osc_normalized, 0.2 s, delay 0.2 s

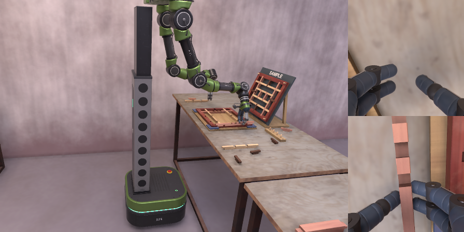R 555 -269 63, -1 -3 -100, 0 100 -3, 9, tips 0 -13 144, 12 13 146, -12 13 146. L 529 302 73, 0 0 -100, 39 92 0, 23, tips 0 21 145, 12 -19 146, -12 -20 147. Base. Camera -296 -1723 677, 23 91 -34, 97 -22 5

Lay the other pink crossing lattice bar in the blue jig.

[0.026, 0.245, -0.038, -0.016, 0.005, -0.007, 1.00, 0.000, 0.000, 0.000, 0.000, 0.000, 0.000, 0.000, 0.000, 0.000, 0.000, 0.000, 0.000, 0.000, 0.000, 0.000, 0.63, 0.000, 0.000, 0.000, 0.000, 0.000, 0.000, 0.000, 0.000, 0.000, 0.000, 0.000, 0.000]
